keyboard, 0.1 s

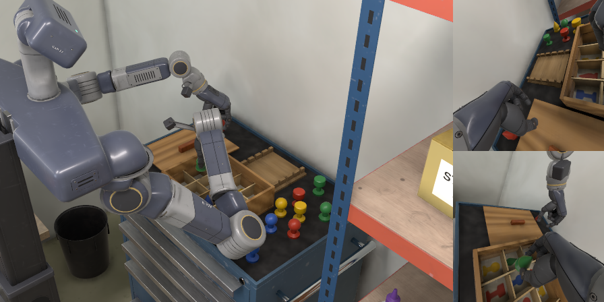R -68 980 1319, -9 100 2, 10 -1 100, 15, tips 15 26 124, 16 67 125, 6 45 64, -10 41 58, -22 41 52. L -26 990 1510, -1 100 -1, -100 -1 3, 18, tips 15 -24 125, 15 -70 125, 6 -44 74, -10 -40 66, -21 -39 60. Base. Camera 1090, 0 58 81, 100 0 0

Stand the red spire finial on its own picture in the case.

R> a4 f6 w6 x15 L> d2 f1 w25 x1
